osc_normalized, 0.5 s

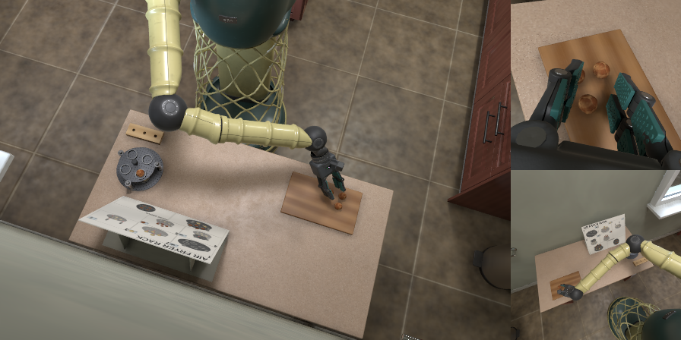R 609 468 77, 47 51 -72, 73 -68 0, 42. Camera 1051 211 1442, -32 -3 -95, -18 98 3

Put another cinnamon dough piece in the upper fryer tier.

[-0.001, -0.007, -0.156, 0.000, 0.000, 0.000, 0.26]
